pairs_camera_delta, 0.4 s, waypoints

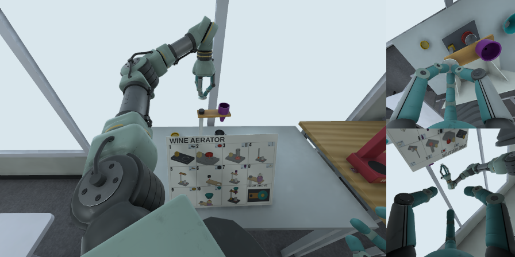R 305 175 260, -55 -54 63, -51 -38 -77, 60, tips 0 -38 146, 33 19 146, -33 19 147. L 45 -160 682, 0 76 65, 99 -7 8, 6, tips 0 10 146, 10 -6 146, -10 -6 146. Base. Head 56 40. Camera 606, 0 -76 -65

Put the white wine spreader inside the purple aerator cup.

R: position x=+0 y=+0 z=+0 grip=-1 thumb thumb_x=+0 thumb_y=+0 thumb_z=+0 index index_x=+0 index_y=+0 index_z=+0 middle middle_x=+0 middle_y=+0 middle_z=+0 | L: position x=+91 y=-8 z=-32 rotation rx=+0.3 ry=+3.6 rz=+2.5 grip=-6 thumb thumb_x=+0 thumb_y=-8 thumb_z=-4 index index_x=-11 index_y=+6 index_z=-7 middle middle_x=+11 middle_y=+6 middle_z=-7 | base forward=+0 left=+0 turn_left=+0.0
